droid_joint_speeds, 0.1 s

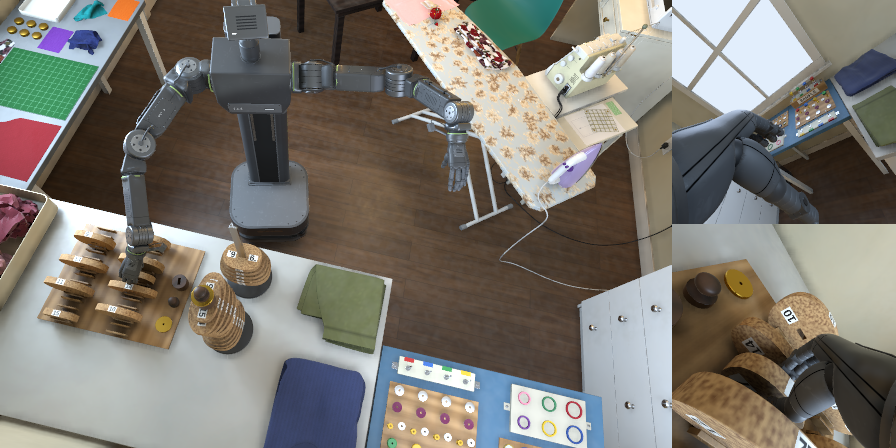R joints 84 35 -121 44 -106 39 -139, 682 -424 83, -10 -24 -97, 96 -27 -3, 20, tips 13 22 105, 17 54 106, 4 54 105, -11 54 102, -23 57 92. L joints 143 79 -120 60 103 -68 -19, 504 629 449, 21 1 -98, -98 -5 -21, 81, tips 13 10 103, 18 -89 104, 3 -90 105, -11 -90 102, -24 -88 86. Torso joints 765. Base. Camera 1177 140 1569, -41 10 -90, 6 100 8

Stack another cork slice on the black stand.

[0.00, 0.00, 0.00, 0.00, 0.00, 0.00, 0.00, 0.94, 0.005, 0.037, -0.013, 0.000, -0.015, -0.012, 0.000, 0.009, -0.007, 0.000, -0.019, 0.000, 0.000, -0.021, 0.000, 0.00, 0.00, 0.00, 0.00, 0.00, 0.00, 0.00, 0.00, 0.000, 0.000, 0.000, 0.000, 0.000, 0.000, 0.000, 0.000, 0.000, 0.000, 0.000, 0.000, 0.000, 0.000, 0.000, 0.000, 0.000, 0.000, 0.00]
